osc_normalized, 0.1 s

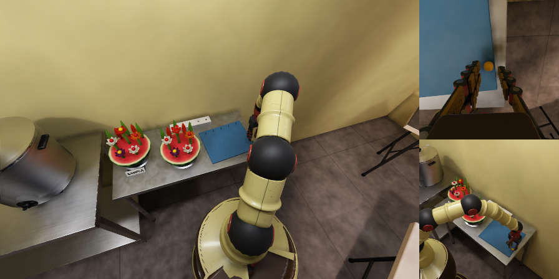R 429 -515 64, 1 0 -100, -33 -94 0, 34. Camera 36 139 983, 47 -36 -80, -60 -80 0

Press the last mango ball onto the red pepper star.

[0.000, 0.000, 0.000, 0.000, 0.000, 0.000, 0.49]
